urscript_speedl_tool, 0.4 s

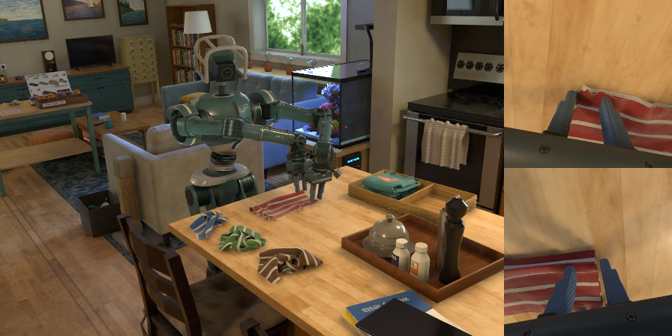R 173 811 1997, 5 98 -18, 79 7 60, 32. L 227 818 1915, -13 99 4, -80 -8 -60, 32. Base. Camera 843, -2 33 94, 100 5 0

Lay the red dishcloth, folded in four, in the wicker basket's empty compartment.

speedl(in_tool([0.006, 0.002, 0.030, 0.00, 0.00, -0.01]), a=5) # right
rq_move(181) # right
speedl(in_tool([0.002, -0.001, 0.024, 0.00, 0.00, 0.00]), a=5) # left
rq_move(180) # left
set_base([0.000, 0.000, 0.000])
